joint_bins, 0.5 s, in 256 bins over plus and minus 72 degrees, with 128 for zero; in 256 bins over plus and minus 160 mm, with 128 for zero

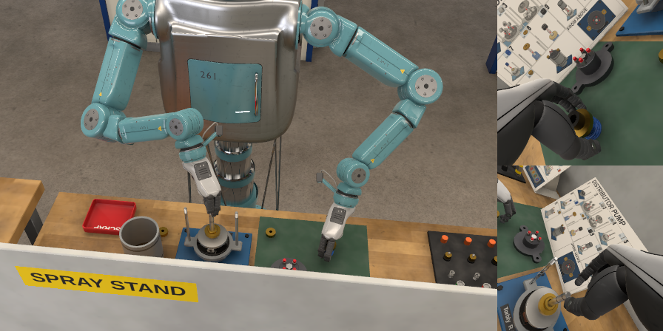R joints 47 17 -60 113 26 -87 39, 430 8 195, 0 0 -100, 86 51 0, 13, tips 15 27 124, 15 67 125, 6 43 74. L joints 29 68 -69 109 18 -34 57, 388 318 26, 0 0 -100, -97 24 1, 50, tips 15 -14 124, 24 -79 125, 6 -79 125. Torso joints 393. Base. Camera 1250 199 1190, -70 -8 -71, -12 99 1

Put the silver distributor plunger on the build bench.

128 128 128 128 128 128 128 36 128 128 128 128 128 128 128 128 128 131 133 129 135 133 124 126 138 128 128 128 128 128 128 128 128 128 128 128 128 128
